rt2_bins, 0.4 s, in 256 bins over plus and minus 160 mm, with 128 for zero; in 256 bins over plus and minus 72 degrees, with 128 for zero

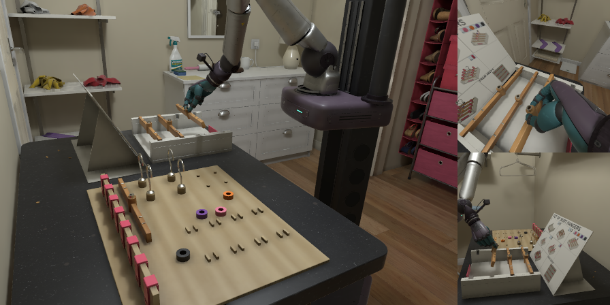R 441 -269 890, 48 28 -83, 34 -93 -12, 8, tips 15 31 124, 15 61 125, 7 45 63, -10 43 56, -22 41 51. Base. Camera 649 987 1223, -27 -89 -37, -96 28 3

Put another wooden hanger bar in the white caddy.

0 121 110 114 131 106 130 255 128 128 128 128 128 128 128 128 128 128 128 128 128 128 128 128 128 128
